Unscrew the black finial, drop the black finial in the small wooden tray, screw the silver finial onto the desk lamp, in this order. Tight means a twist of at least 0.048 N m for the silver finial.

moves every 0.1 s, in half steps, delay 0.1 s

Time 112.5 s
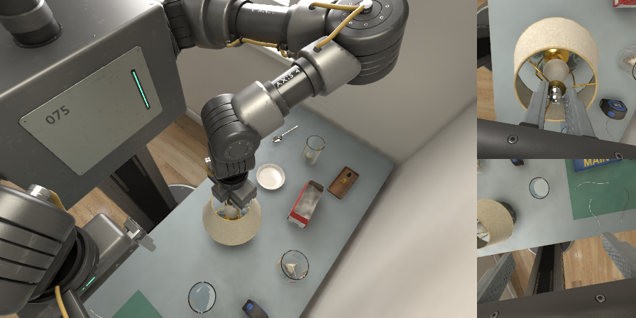C559 R457607260500600500437501422110e413526215 L497657310500600500589500455021e545561334

L500500500500368500500e498496499
L500500500500370500500
L500498500500370500500
L499500502500370500500
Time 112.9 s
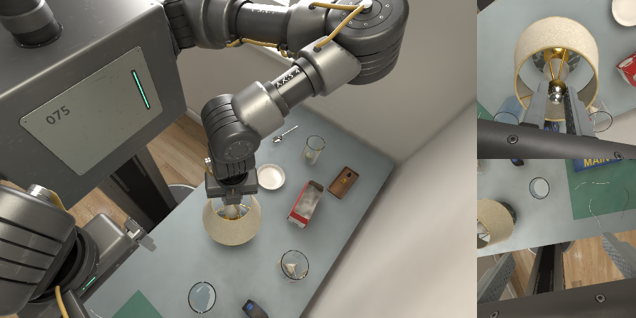C559 R457607260500600500437501422110e413526215 L497657310500600500591500542021e546561334

L500500500500370500500e498496499
L500500500500368500500
L500498500500368500500
L499500502500370500500
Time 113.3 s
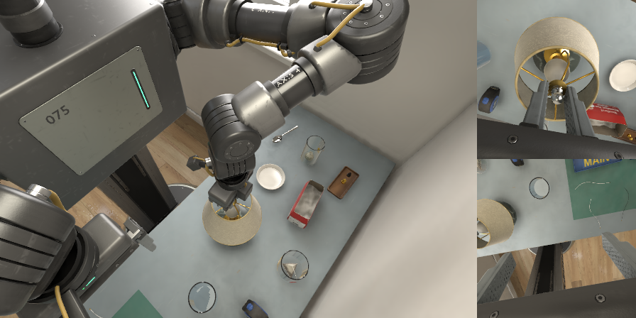C559 R457607260500600500437501422110e413526215 L497657309500600500534500594021e546561334

L500500500500372500500e497496498
L500500500500372500500
L500500500500372500500
L500500500502398501496
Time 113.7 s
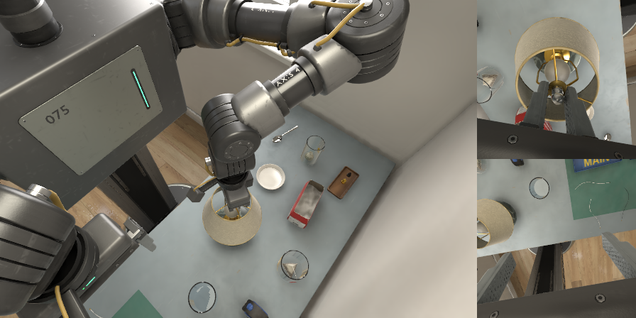C559 R457607260500600500437501422110e413526215 L497657310500600500439500579021e545561334

L500500500502444501500
hold
L499500502500498500496
L500500500500500500496
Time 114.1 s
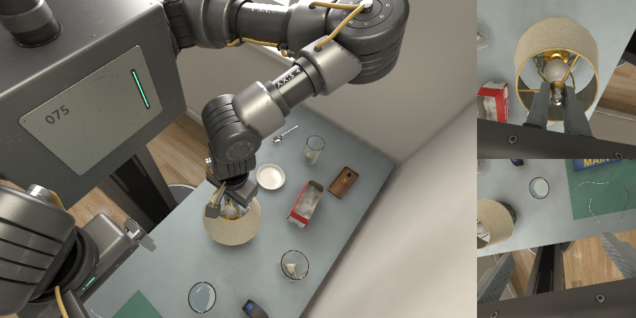C559 R457607260500600500437501422110e413526215 L497658310500600500421499561015e546561334

L500500500500500500496
hold
L501500498500500500496
L501500498500528500500e497494498
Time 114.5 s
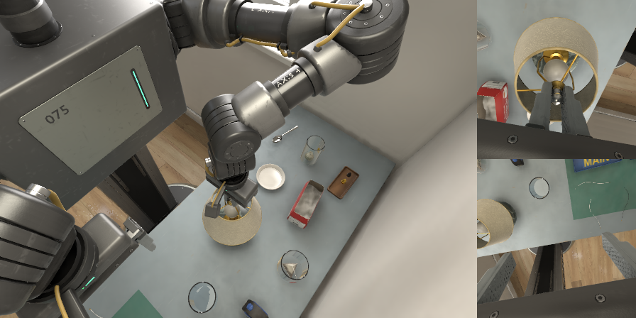C559 R457607260500600500437501422110e413526215 L497657310500600500421499561013e546561334

L501500498498576499500
L501500498498612499500
L501500498500628500500
L501500498500628500500e500498500
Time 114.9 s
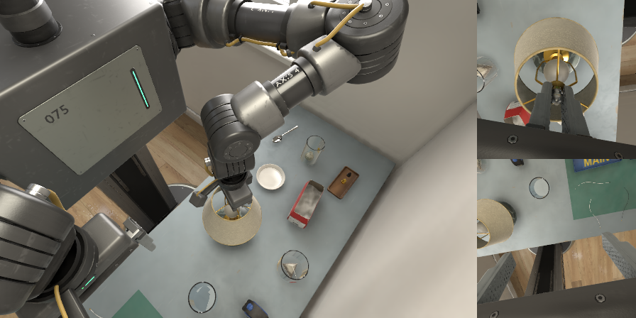C559 R457607260500600500437501422110e413526215 L497658310500600500475499597013e545561334

L501500498500630500500
L501500498500632500500
L501500498500630500500e502498501
L501500498499630502500
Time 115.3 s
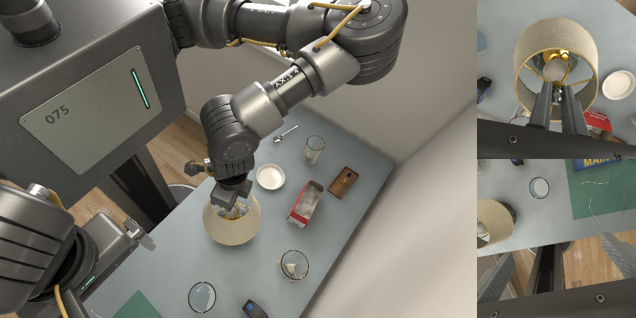C559 R457607260500600500437501422110e413526215 L497658310500600501560499580013e545561334

L501500498499628502500
L501500498497630501500
L501500498498632499500e500496500
L501500498500630500500
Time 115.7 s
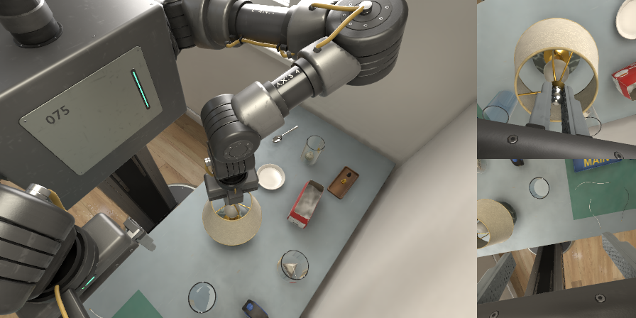C559 R457607260500600500437501422110e413526215 L497658310500600500600500503013e546562334

L501500498500630500500
L501500498500630500500
L501500498499630502500e501498503
L501500498499632502500
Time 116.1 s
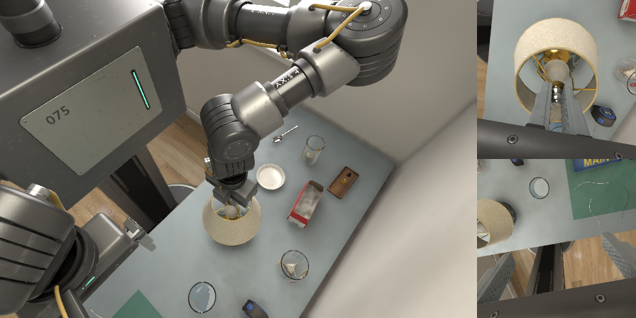C559 R457607260500600500437501422110e413526215 L497658310500600500565500424013e546562334

L501500498500632500500
L501500498500630500500
L501500498500630500500
L501500498500630500500e500496500
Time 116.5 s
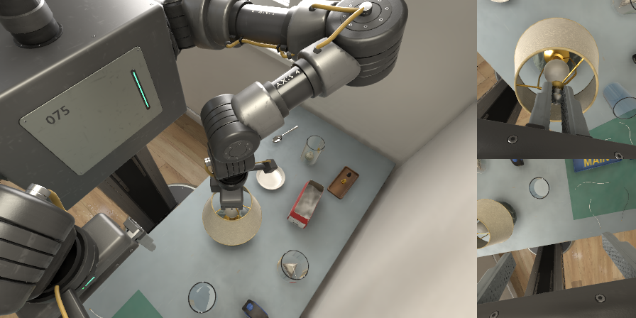C559 R457607260500600500437501422110e413526215 L497658310500600500481500402013e546563334

L501500498500630500500
L501500498500606500500
L501500498500556500500
hold
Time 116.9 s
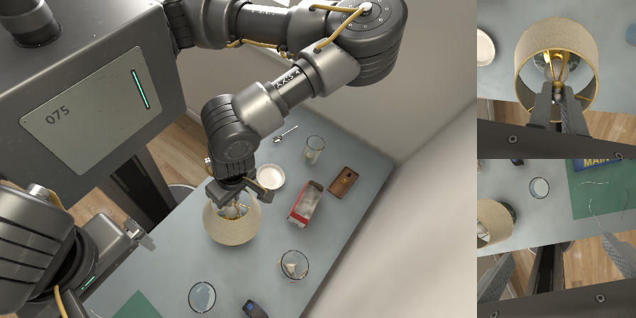C559 R457607260500600500437501422110e413526215 L497658310500600500422500437013e546562334

L501500498500502500500
hold
hold
L500500500500498500514
L500500500500498500508
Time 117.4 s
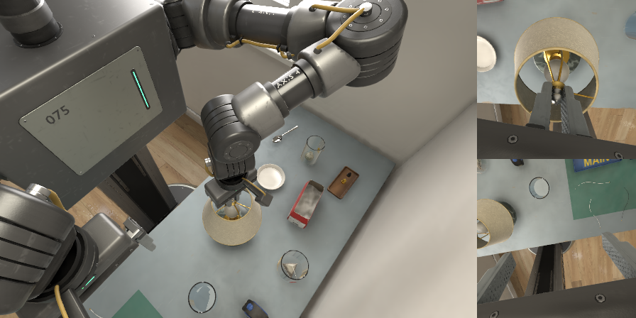C559 R457607260500600500437501422110e413526215 L497658310500600500422500438013e546562334

hold
L500500500
L500500500500492500500
L500500500500450500500
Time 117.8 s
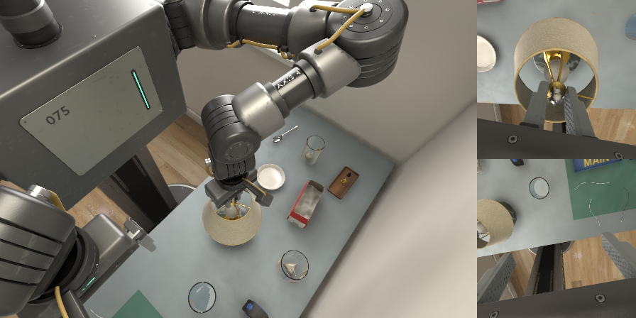C559 R457607260500600500437501422110e413526215 L497658310500600500423500436021e546562334

L500500500500404500500
L500500500498376499500e498494499
L500500500498370499500
L499500502500372500500
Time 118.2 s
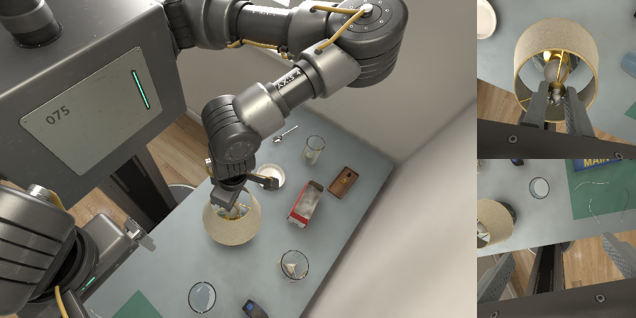C559 R457607260500600500437501422110e413526215 L497658309500600500477500403021e546562334

L499500502500372500500
L500500500500370500500e498494499
L500500500500368500500
L500500500500368500500
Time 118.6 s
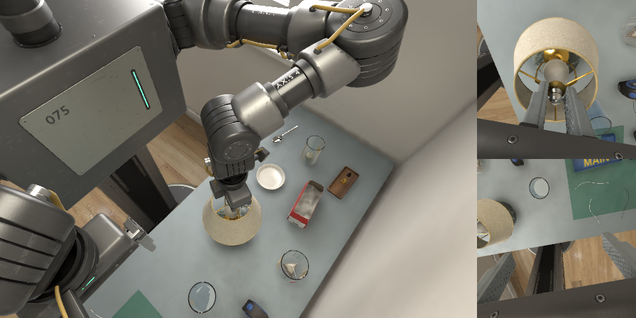C559 R457607260500600500437501422110e413526215 L497658310500600500561500421021e546562334

L500500500500368500500
L500498500500370500500e498498499
L500500500500370500500
L500500500500370500500e497496498
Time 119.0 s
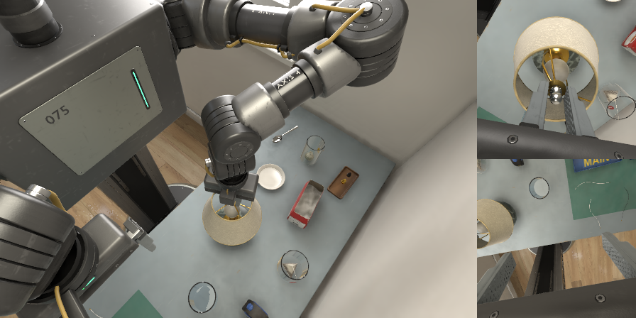C559 R457607260500600500437501422110e413526215 L497658310500600500600500499021e546562334

L499500502500372500500
L500498500500370500500
L500500500500370500500e496494500
L500500500501370498500
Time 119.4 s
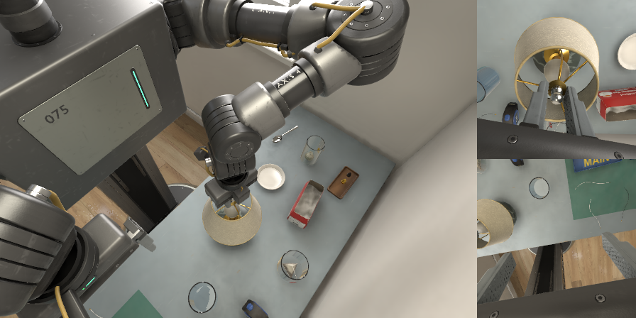C559 R457607260500600500437501422110e413526215 L497658309500600500554500584021e546561334

L499500502501372498500
L497500501500372500500
L500500500500370500500
L502500501500370500500e500498500
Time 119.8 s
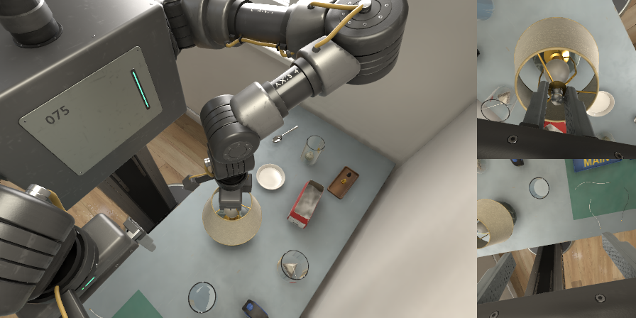C559 R457607260500600500437501422110e413526215 L497658310500600500468500595021e545561334

L502500501500378500493
L500500500500420500500
L498500499500466500500
L500500500500494500494
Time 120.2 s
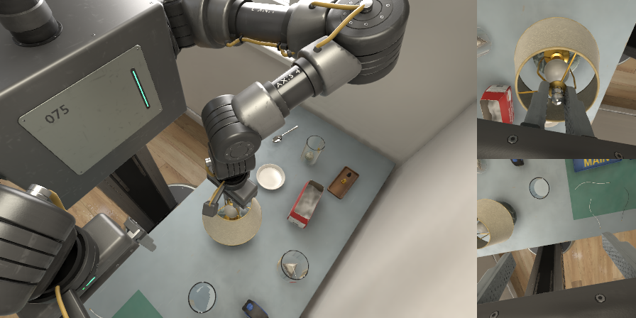C559 R457607260500600500437501422110e413526215 L497658310500600500422500562014e545561334

hold
L501500498
L501500498500508500500
L501500498500550500495
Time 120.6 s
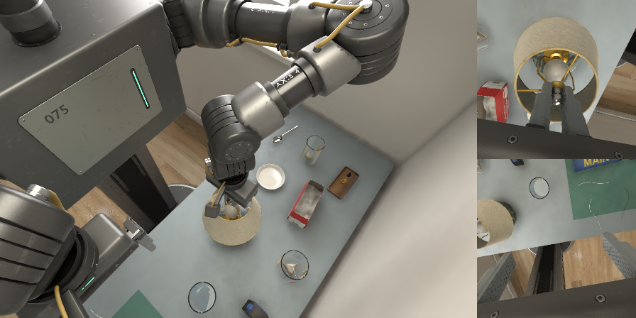C559 R457607260500600500437501422110e413526215 L497658310500600500422500563013e545561334

L501500498500596500504e500498500
L501500498500622500500
L501500498500630500500
L501500498500632500500e500496500
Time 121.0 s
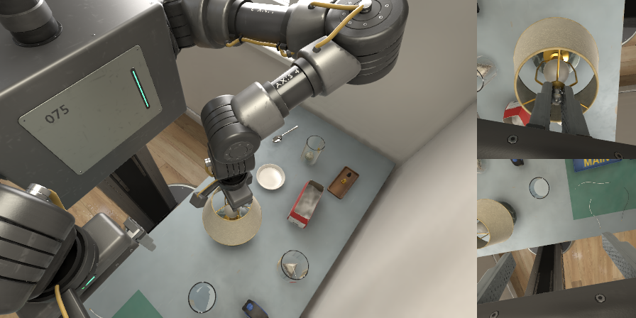C559 R457607260500600500437501422110e413526215 L497658310500600501485500599013e545561334

L501500498499632502500
L501500498500630500500
L501500498500630500500
L501500498500630500500e500498500
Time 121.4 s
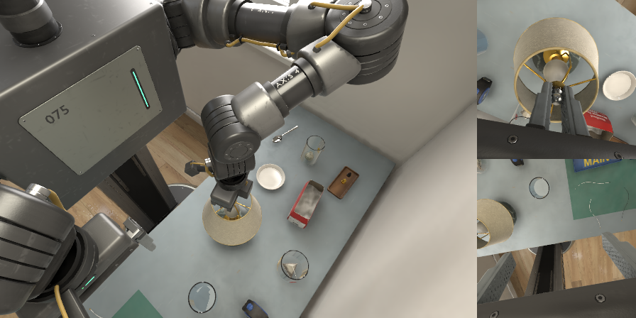C559 R457607260500600500437501422110e413526215 L497658310500600501568499573013e545562334

L501500498499630502500
L501500498500630500500
L501500498498630499500
L501500498499630502500e501496503
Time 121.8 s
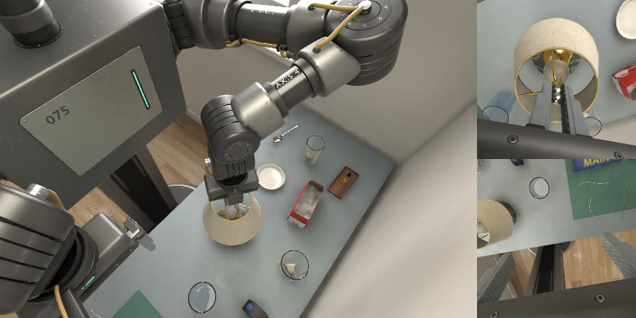C559 R457607260500600500437501422110e413526215 L497658310500600501600500503013e545562334

L501500498499630502500
L501500498500628500500
L501500498500630500500
L501500498500630500500
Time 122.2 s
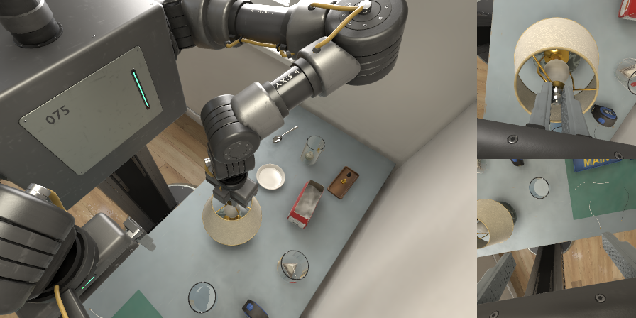C559 R457607260500600500437501422110e413526215 L497658310500600500565500424013e545562334

L501500498499632502500e501498503
L501500498499630502500
L501500498500630500500
L501500498500630500500
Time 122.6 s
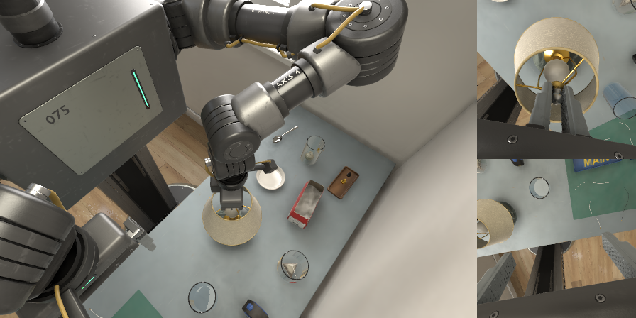C559 R457607260500600500437501422110e413526215 L497658310500600500469500405013e546562334

L501500498500620500500
L501500498500580500500
L501500498500536500500
hold
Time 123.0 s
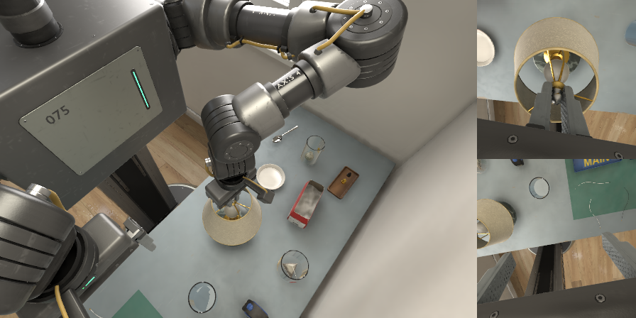C559 R457607260500600500437501422110e413526215 L497658310500600500423500436013e546563334

hold
hold
L501500498500498500514
L501500498500498500508
hold
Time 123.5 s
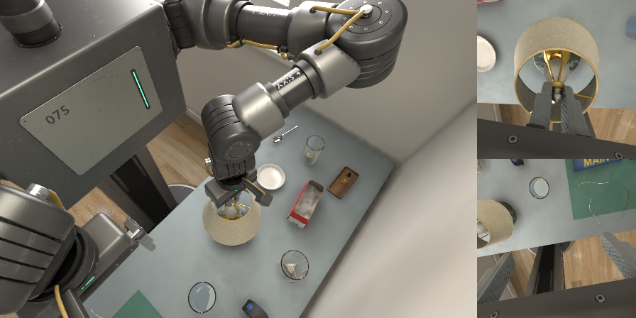C559 R457607260500600500437501422110e413526215 L497658310500600500422500437013e546563334

hold
L500502500500500500500
hold
L499500502500474500500e497494498
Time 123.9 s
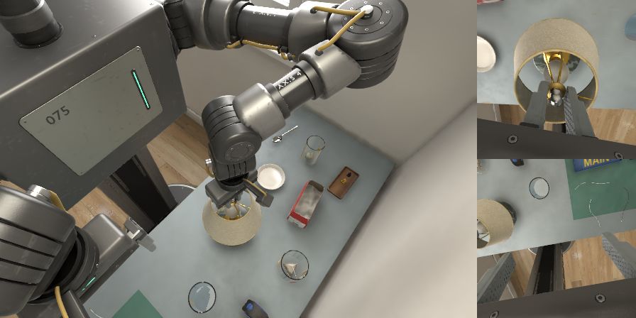C559 R457607260500600500437501422110e413526215 L497658309500600500422500437021e546563334

L499500502500426500500
L500500500500386500500
L500500500500372500500e498498499
L500500500500372500500
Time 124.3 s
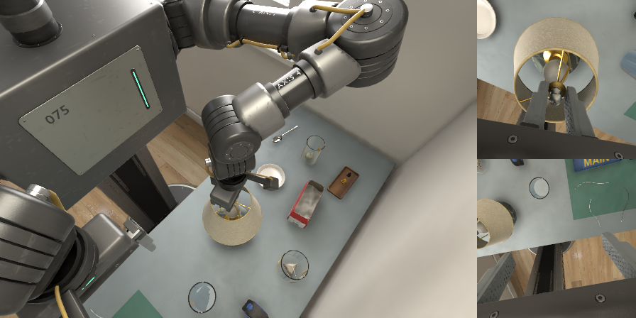C559 R457607260500600500437501422110e413526215 L497658309500600500477500403021e546562334

L499500502500370500500
L499500502500370500500e497494501
L500500500500370500500
L500500500500372500500
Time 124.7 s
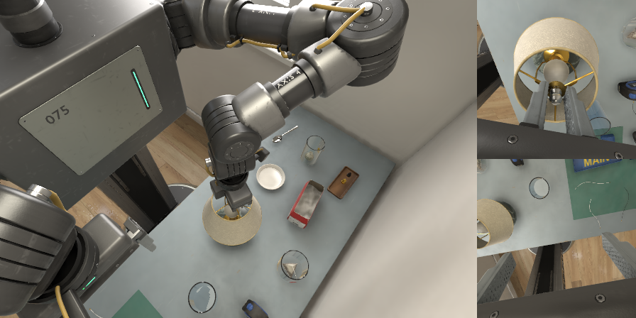C559 R457607260500600500437501422110e413526215 L497658310500600500570500428021e546562334

L500500500500370500500
L500500500500370500500
L500500500500368500500e497492498
L500500500501370498500
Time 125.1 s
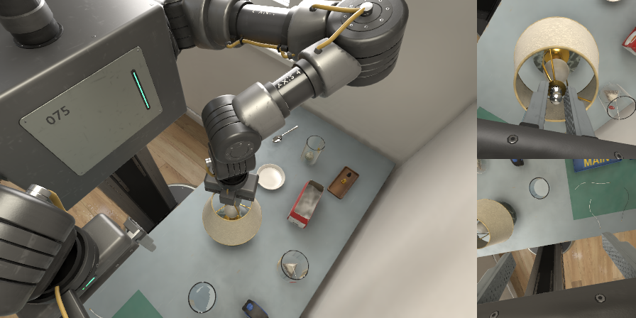C559 R457607260500600500437501422110e413526215 L497658310500600500600500499021e546562334

L500500500501370498500
L500500500500370500500
L500500500500370500500
L500500500500368500500e498496499
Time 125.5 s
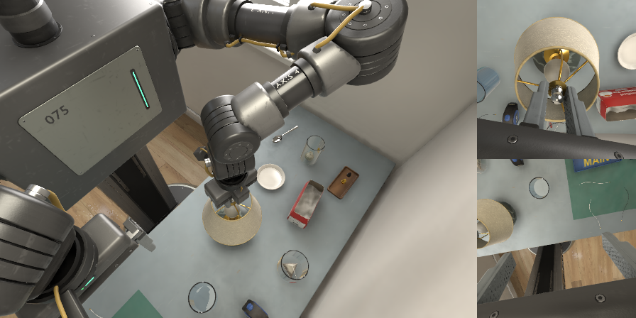C559 R457607260500600500437501422110e413526215 L497658310500600500563500578021e546562334

L500500500500372500500
L500498500500370500500
L499500502500372500500
L500500500500372500500e497496498
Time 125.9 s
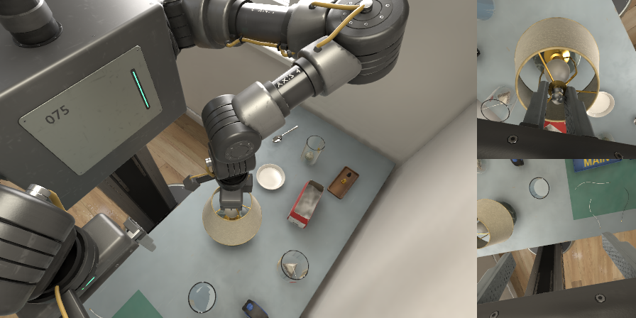C559 R457607260500600500437501422110e413526215 L497658310500600500468500595021e546561334

L500500500500372500500
L500498500500398500493
L499500502502444501500
hold
